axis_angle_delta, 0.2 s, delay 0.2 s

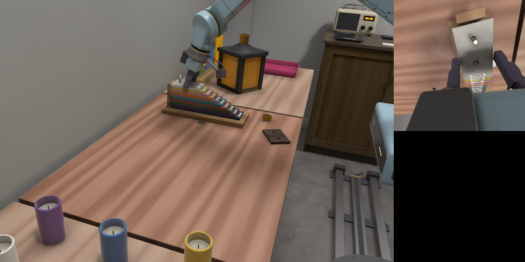R 725 -30 106, 31 1 -95, 1 -100 -1, 57. Base. Camera 357 951 459, 28 -85 -44, -94 -34 5

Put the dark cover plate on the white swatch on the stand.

position: -0.5 0.4 1.7; rotation: 0.01 -0.01 -1.00 1.0; gripper: 6.7
base: 0.0 0.0 0.0
